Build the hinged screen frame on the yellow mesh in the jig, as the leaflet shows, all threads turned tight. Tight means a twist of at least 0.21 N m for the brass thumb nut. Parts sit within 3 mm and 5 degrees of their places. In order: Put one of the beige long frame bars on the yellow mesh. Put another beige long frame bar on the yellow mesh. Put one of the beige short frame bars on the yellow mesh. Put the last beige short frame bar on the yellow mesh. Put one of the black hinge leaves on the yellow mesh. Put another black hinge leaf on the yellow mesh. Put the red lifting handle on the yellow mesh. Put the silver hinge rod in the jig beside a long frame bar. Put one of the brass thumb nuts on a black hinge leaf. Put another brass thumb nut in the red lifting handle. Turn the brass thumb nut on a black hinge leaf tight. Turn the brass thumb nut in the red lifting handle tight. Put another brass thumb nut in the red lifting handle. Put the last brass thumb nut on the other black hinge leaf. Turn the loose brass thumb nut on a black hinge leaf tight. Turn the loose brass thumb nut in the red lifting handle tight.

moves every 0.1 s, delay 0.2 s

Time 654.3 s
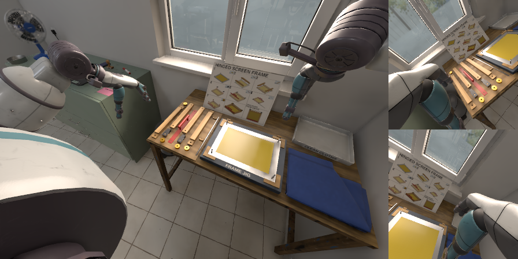C547 R584573347500600500560500580119t521486652i530630654m506630655e640507235 L436596372500600499440499420119t521513652i530370654m506370654e344584280 E537547

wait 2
R501500499 B500501500
R502500498 B500502500
R502500498 B500503500
R503500498 B500504500
R504500497 B501506500
R505500496 B501507500
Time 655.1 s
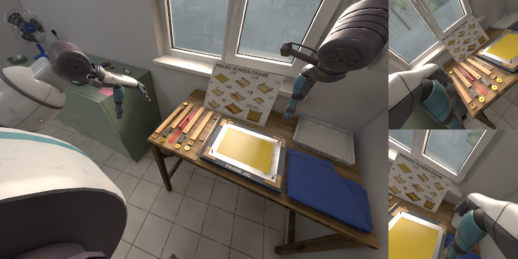C547 R585573347500600500560500580119t521486652i530630654m506630655e640507234 L436596372500600499440499420119t521513652i530370654m506370654e343584280 E537547

R505500495 B501507500
R505500495 B500508500
R506500494 B501509500
R508500493 B501510500
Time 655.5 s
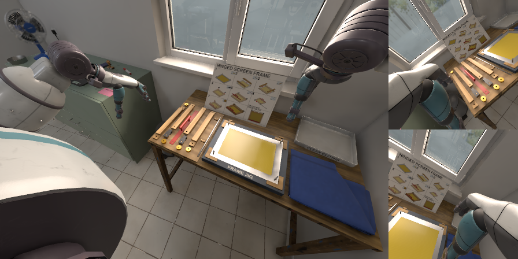C547 R587573345500600500560500580119t521486652i530630654m506630655e641508231 L436596372500600499440499420119t521513652i530370654m506370654e344584280 E537547

R508500493 B501511500
R509500493 B501512500
R509500492 B501513500
R510500491 B501514500
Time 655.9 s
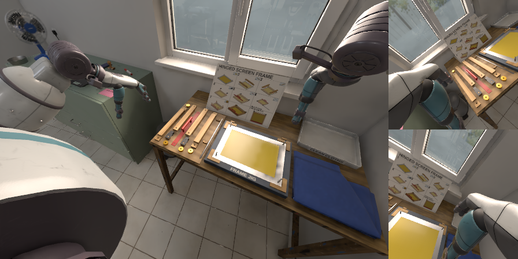C547 R590573342500600500560500580119t521486652i530630654m506630655e643508228 L436596372500600499440499420119t521513652i530370654m506370654e343584280 E537547

R510500491 B501514500
R510500491 B501515500
R511500490 B501515500
R512500490 B501516500
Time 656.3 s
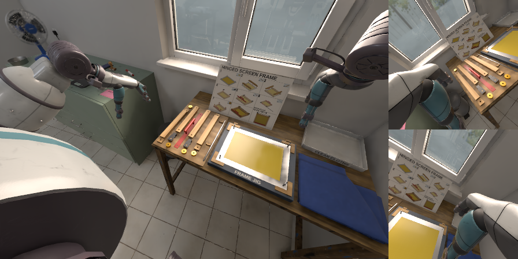C547 R594573339500600500560500580119t521486652i530630654m506630655e645509222 L436596372500600499440499420119t521513652i530370654m506370654e344584280 E537547

R512500489 B501516501
R512500489e504498484 B502517501
R512500489 B502517500
R513499489 B501518500
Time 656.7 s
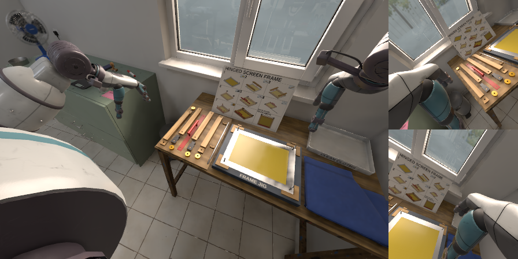C547 R599573334500600500560500580119t521486652i530630654m506630655e647510215 L436596372500600499440499420119t521513652i530370654m506370654e343584280 E537547

R513500489 B501518500
R513500488 B502518500
R513500488 B502517500
R513501489 B501517500
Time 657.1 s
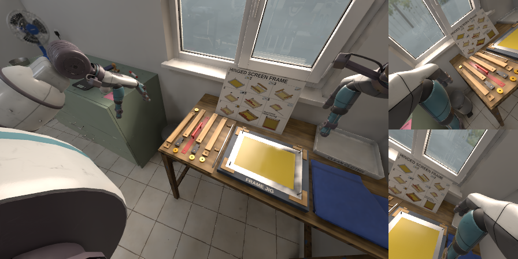C547 R604572329500600500560500580119t521486652i530630654m506630655e649510209 L436595372500600499440499420119t521513652i530370654m506370654e343584280 E537547

R513501489 B501518500
R513500488 B501518500
R512499488 B502518500
R512500489 B502517500
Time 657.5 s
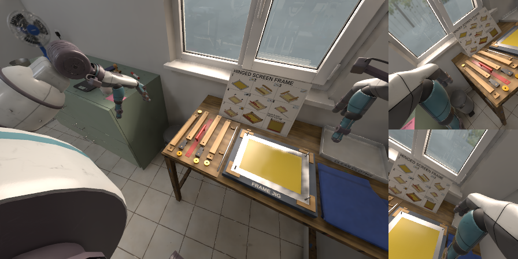C547 R609572325500600500560500580119t521486652i530630654m506630655e650512202 L436595372500600499440499420119t521513652i530370654m506370654e343584280 E537547

R513501489 B501517500
R513501489e501499484 B501517500
R512499489e501499484 B501516500
R511498490 B501515500
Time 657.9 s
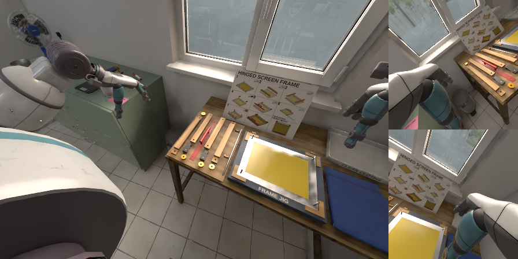C547 R615572320500600500560500580119t521486652i530630654m506630655e652514195 L436596372500600499440499420119t521513652i530370654m506370654e343584279 E537547

R511502490 B501515501
R511500491 B502515500
R510500492 B502514500
R510500492 B501513500
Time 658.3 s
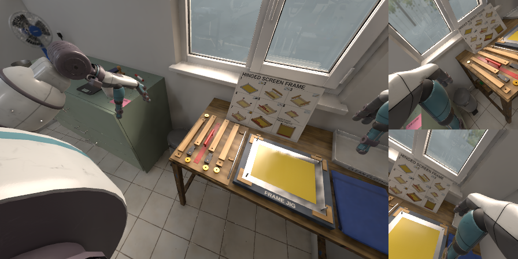C547 R620573315500600500560500580119t521486652i530630654m506630655e652515188 L436596372500600499440499420119t521513652i530370654m506370654e343584280 E537547

R509500492 B501512500
R508499491 B501512500
R508500492 B501511500
R507501494 B500510500
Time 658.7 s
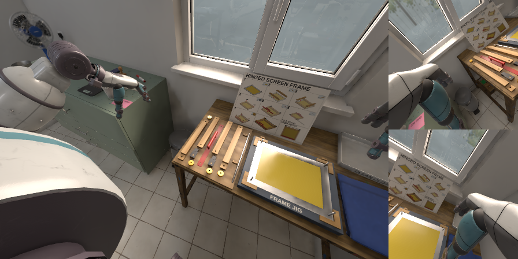C547 R624573312500600500560500580119t521486652i530630654m506630655e653516183 L436596372500600499440499420119t521513652i530370654m506370654e344584279 E537547

R506500495 B500509500
R506500495 B501508500
R505499495 B501507500
R505500496 B501506500
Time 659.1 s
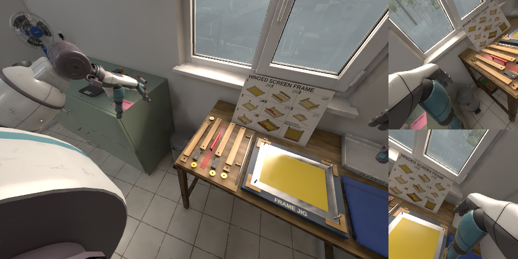C547 R627573309500600500560500580119t521486652i530630654m506630655e652517179 L436596372500600499440499420119t521513652i530370654m506370654e343584280 E537547

R504500497 B500505500
R503500498 B500503500
R502500498 B500502500
hold
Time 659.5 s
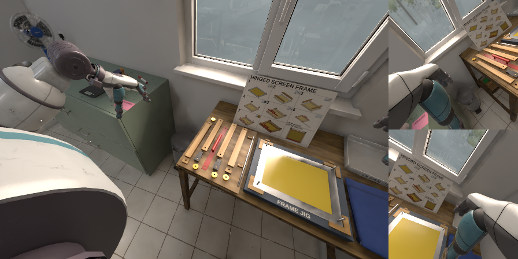C547 R629572308500600500560500580119t521486652i530630654m506630655e653518177 L436596372500600499440499420119t521513652i530370654m506370654e344584280 E537547

hold
hold
hold
hold
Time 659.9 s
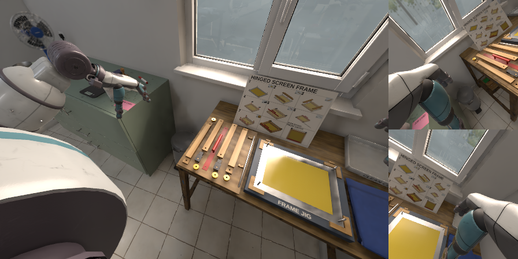C547 R629573307500600500560500580119t521486652i530630654m506630655e653518176 L436596372500600499440499420119t521513652i530370654m506370654e343584280 E537547

hold
R499501500500501501500
R497501500500501503500
R494502500501502505500
R492503500501503507500
R490504500501504509500
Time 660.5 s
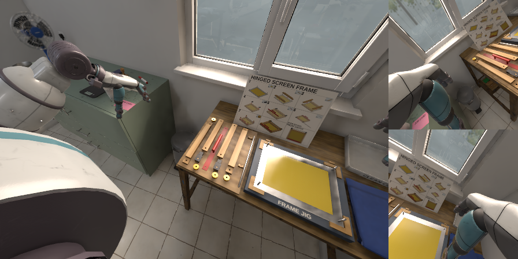C547 R628573307496600501562502579119t521486652i530630654m506630655e653518176 L436596372500600499440499420119t521513652i530370654m506370654e344584280 E537547

R488504501501505511500e500499499
R485504501502507514500e500500497
R483503501502508516500e500501497
R482503500501509518500e500504499
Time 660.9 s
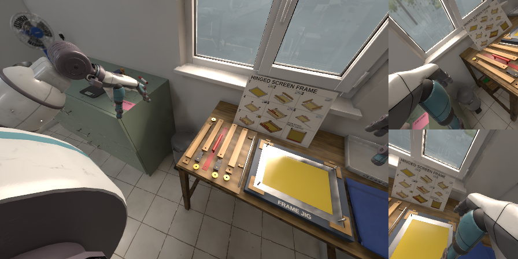C547 R623575308483599503566509575119t521486652i530630654m506630655e653519176 L436596372500600499440499420119t521513652i530370654m506370654e344584280 E537547

R480500501501510519500e500501498
R478501502501511521500e500502498
R477499503500512523500e501503496
R477497503499514525500e501504496
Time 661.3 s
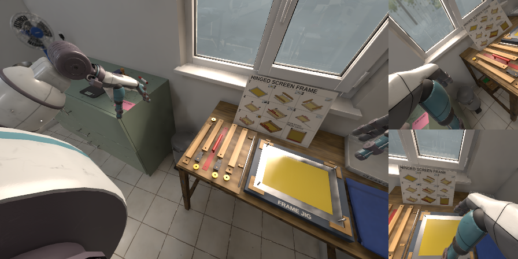C547 R613575308459591509571525566119t521486652i530630654m506630655e653520175 L436596372500600499440499420119t521513652i530370654m506370654e343584280 E537547

R477495503499516527500e500505497
R477490504498517528500e500504497
R477489504497518530500e500504496
R479488505496519531500e500505496
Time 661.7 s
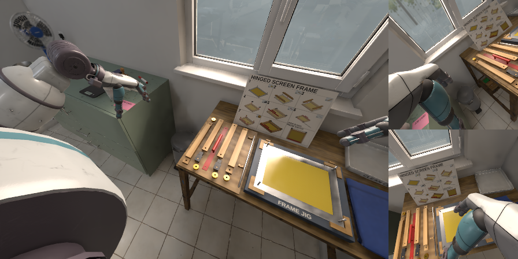C547 R602572310432571520569552550119t521486652i530630654m506630655e653521174 L436596372500600499440499420119t521513652i530370654m506370654e344584280 E537547

R482484507494520532500e501505494
R485481508492521534500e501506495
R487480508491522536500e500506495
R491477509490522537500e500506494
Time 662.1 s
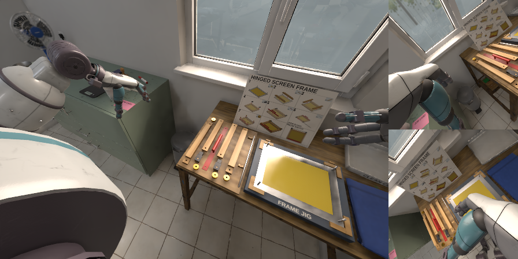C547 R593565313415537538549583528119t521486652i530630654m506630655e653522172 L436595371500600499440499420119t521513652i530370654m506370654e343583280 E537547

R495477510488522538500e500504495
R500479511486523539500e500506496
R503477512485523540500e500506494
R507480511483522541500e500507495
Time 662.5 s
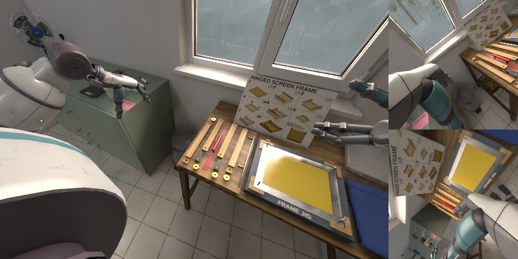C547 R590554319422500563503600504119t521486652i530630654m506630654e653525171 L436596372500600499440499420119t521513652i530370654m506370654e343584280 E537547

R512481511482521542500e500508496
R516481511481521543500e500507494
R518485510480520544500e500507493
R520488509479519545500e499505495
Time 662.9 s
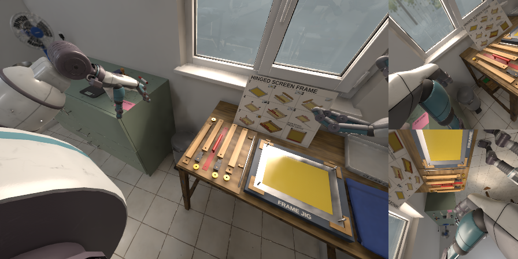C547 R595544324454481587444582488119t521486652i530630654m506630654e653527169 L436596372500600499440499420119t521513652i530370654m506370654e344584280 E537547

R522490509478518546500
R524493508478517546500
R525499507479516546500
R524497506480515546500e500507495
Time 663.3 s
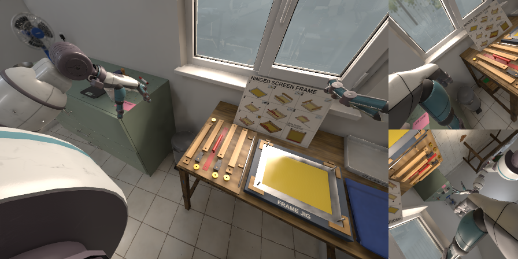C547 R605541330490493599404526492119t521486652i530630654m506630654e653530167 L436597372500600499440499420119t521513652i530370654m506370654e344584280 E537547

R523499506482513544500e500504496
R521500507484513541500e500505498
R518498509487512535500e500503501
R514503511488512528500e501504504
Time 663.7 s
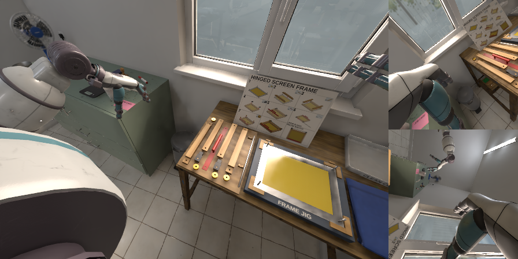C547 R617540332507525597412456518119t521486652i530630654m506630654e653531165 L436596372500600499440499420119t521513652i530370654m506370654e344584280 E537547

R509504513490511520500e502504506
R505507514491511512500e502503510
R501509514491510504500e502500511
R499511511489509499500e501499514
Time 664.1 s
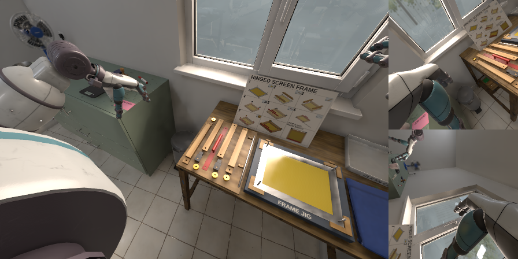C547 R621542336509542590433435537119t521486652i530630654m506630654e653531166 L436595371500600499440499420119t521513652i530370654m506370654e343583280 E537547

R499518507486509498500e501499513
R501523502482508499500e501498512
R505523496481508502500e501497506
R508524489481509505500e500496503
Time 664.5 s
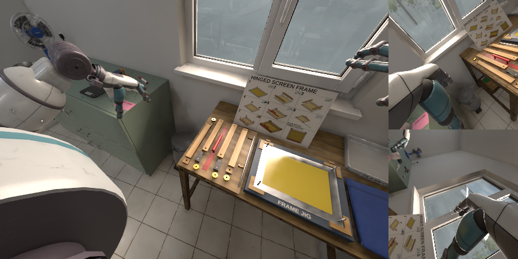C547 R622549340521557580440443556119t521486652i530630654m506630654e654531172 L436596372500600499440499420119t521513652i530370654m506370654e344584280 E537547

R509520485481510508500e500496499
R509519482481510510500
R509518480481511511500
R508516479482511511500
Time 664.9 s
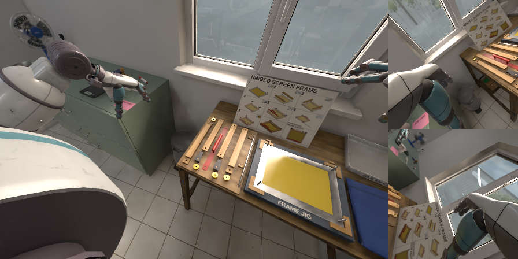C547 R626560333523580555455459579119t521486652i530630654m506630654e654529173 L436596372500600499440499420119t521513652i530370654m506370654e344584280 E537547

R507515478484511511500
R506513478485510510500
R505510478486510509500
R504508480487509508500
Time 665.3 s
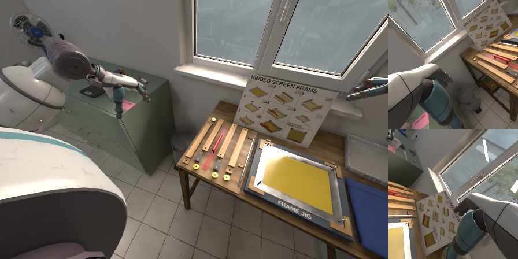C547 R629567323515594531474473593119t521486652i530630654m506630654e653527171 L436596372500600499440499420119t521513652i530370654m506370654e344584280 E537547

R502508481488508508500
R501506483489507507500
R501505484490506506500
R501503486491505504500
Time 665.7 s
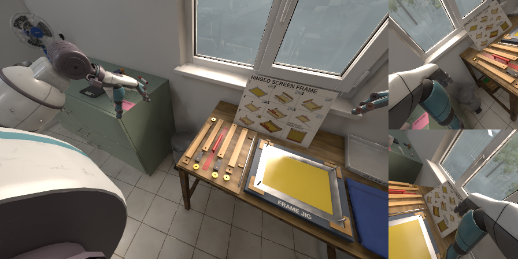C547 R629571315508599515487486598119t521486652i530630654m506630654e653526170 L436596372500600499440499420119t521513652i530370654m506370654e344584280 E537547

R500503488493504504500
R499502491495504503500
R500502493496503502500
R500501496497502501500
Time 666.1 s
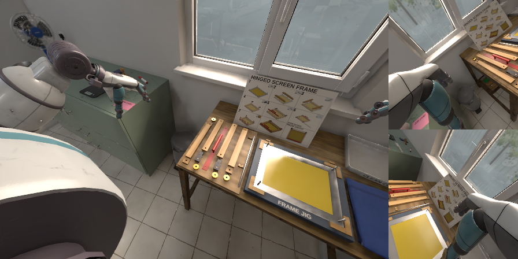C547 R629572309501600504494497600119t521486652i530630654m506630654e653526170 L436596372500600499440499420119t521513652i530370654m506370654e344584280 E537547

R500500498
hold
hold
hold
E493501
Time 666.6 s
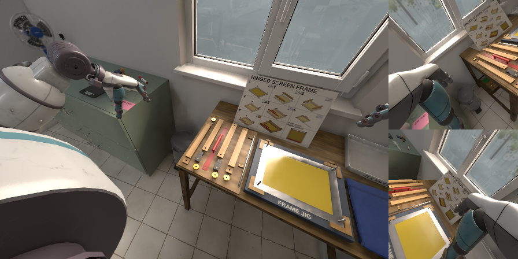C547 R629572307500600500497500600119t521486652i530630654m506630654e653525169 L436596372500600499440499420119t521513652i530370654m506370654e344584280 E537547

E472504
E439509
E405514
E381518
E373519
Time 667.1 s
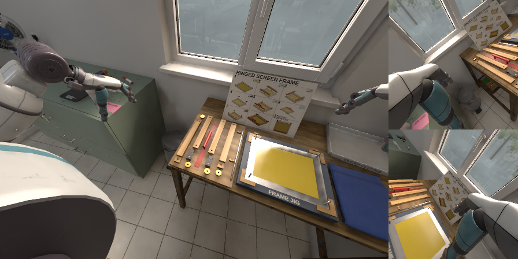C548 R617572325500600500483500599119t521486652i530630654m506630654e660525191 L417595362500600499451499413119t521513652i530370654m506370654e338583258 E529548

E383517
E410513
hold
hold
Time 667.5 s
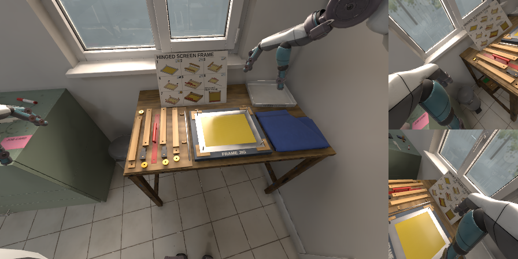C553 R556570370500600500437500578119t521486652i530630654m506630654e658523274 L363594305500600499500499400119t521513652i530370654m506370654e344582176 E500552

hold
hold
hold
hold
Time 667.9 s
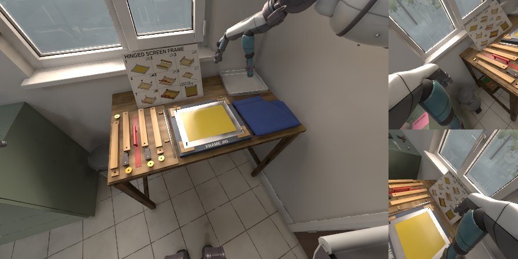C554 R537570376500600500428500569119t521486652i530630654m506630654e651523295 L354593286500600499513499401119t521513652i530370654m506370654e353581156 E492554

hold
R510505505500499500500t500502501i500498501m500498500 L509502508500504500500t500498501i500502501m500502500
R521510510500498500500t500505501i500494501m500494500 L520505516500508500500t500495501i500506501m500506500
R532516515499497500500t500508501i500492501m500491500 L530508525500511500500t500492501i500508501m500509500
R538519518500497500500t500510501i500491500m500489500 L536509530500514500500t500490501i500509500m500511500
R542522520500496500500t500511500i500490500m500489500e510510487 L540510534500516500500t500489500i500509500m500511500
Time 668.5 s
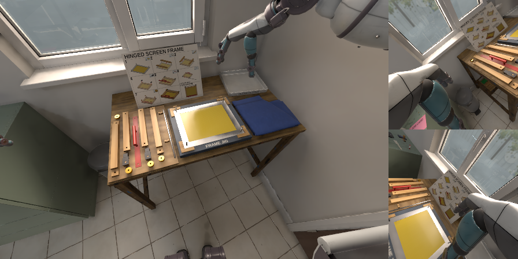C554 R542573379500600500426500567115t522490653i530625655m506626654e653526293 L359595291500600499506499400115t522510653i530375655m506374654e350579161 E492554

R543524520500496500500t500511500i500490500m500489500e510509486 L542511535500516500500t500489500i500510500m500511500
R542526519500496500500t500511500i500490500m500489500e507510490 L542512535501516499500t500489500i500510500m500511500
R541528519500496500500t500510500i500490500m500489500e505510493 L542512535501517499500t500490500i500511500m500511500
R540534518500497500500t500511500i500489500m500489500e504513495 L542514535501517499500t500489500i500511500m500511500
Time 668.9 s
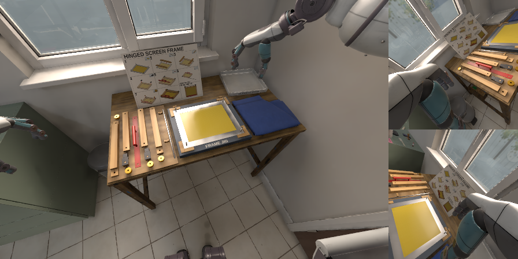C554 R557581386500600500423500564091t522502653i530614655m506614654e656529288 L373599303499600498486498401091t522498653i530386655m506386654e342570171 E492554

R536532517501497500500t500510500i500489500m500489500e503511496 L542512535501517499500t500490500i500511500m500511500
R527531513500497500500t500510500i500489500m500490500e500509500 L540512532501516499500t500490500i500511500m500511500
R519526509500497500500t500508500i500495500m500495500e499507501 L536511530501514499500t500491500i500510500m500506500
R512519505t500502500i500497500m500497500 L534511529501514499500t500492500i500505500m500505500
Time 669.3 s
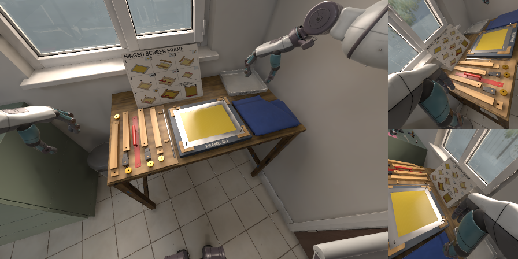C554 R574593393500600500420500560064t522515653i530600655m506600655e658533286 L391604317499600498463498407064t522485653i530400655m506400655e333550191 E492554

R506510502t500502500 L535513529501514499500t500498500i500504500m500504500e504445565
Ri500496500m500498500 L537513531501515499500t500497500e510453569
Rt500501500i500499500m500499500 L540515532500515499500i500504500m500501500e516461573
Rt500501500 L541516535501516499500t499500500i500500499
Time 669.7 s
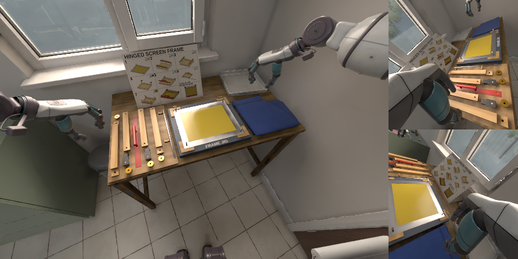C554 R580602396500600500418500557052t522521653i530594655m506594654e657537286 L405609329499600499445499417047t522476653i530409655m506408654e331524217 E492554

L542519535501517499500t500499500i500499500
L542519535501517499500
L541521534501516499500m500501500
L540523533501516500500
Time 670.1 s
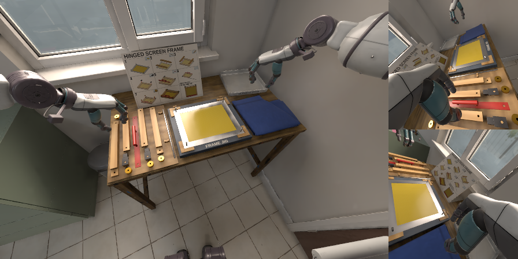C554 R580601396500600500418500557050t522522653i530593655m506593654e657536286 L422615343499600499427499432044t521475653i530411654m506410654e339511247 E492554

L539526532501517500500
L537529530501517499500
L532531526501515499500
L524530520501513499500
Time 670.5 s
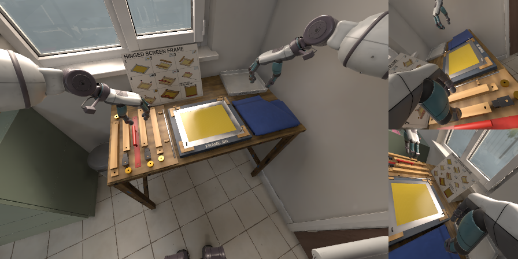C554 R580601396500600500418500557050t522523653i530593655m506593654e657536286 L440626358499600499411498454043t521474653i530410655m506411654e353520277 E492554

L515527512501509499500
L507522505501506499500e510516513
L502512502e505505506
Le502500502
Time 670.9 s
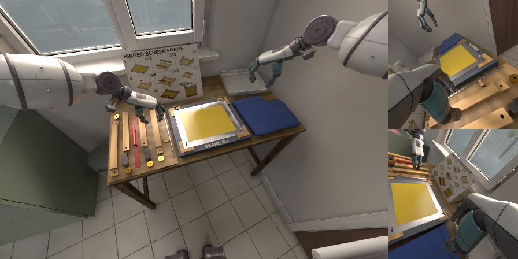C554 R580602396500600500418500557050t522523653i530593655m506593654e657536286 L449639365500600499405500470043t521474653i530410655m506411654e359531287 E492554

hold
hold
hold
L499507500
